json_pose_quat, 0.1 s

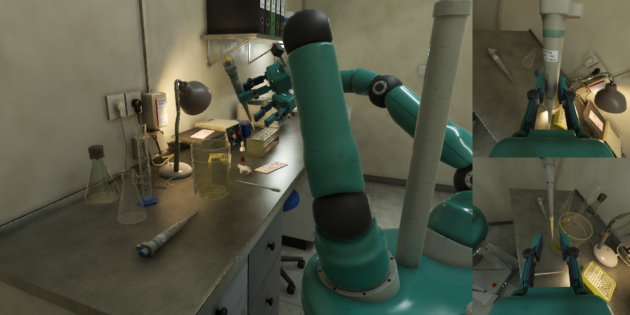R 539 135 1148, -32 85 -42, 86 45 24, 32. L 454 242 1243, 29 88 -37, 84 -5 54, 22. Camera -384 580 1343, 89 -34 -30, -36 -93 -1
{"right": {"position": [0.539, 0.135, 1.148], "rotation": [0.397, -0.381, -0.752, -0.363], "gripper": 0.032}, "left": {"position": [0.454, 0.242, 1.243], "rotation": [0.174, -0.488, -0.668, -0.534], "gripper": 0.022}}

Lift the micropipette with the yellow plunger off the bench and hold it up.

{"right": {"position": [0.539, 0.136, 1.150]}, "left": {"gripper": 0.000}}
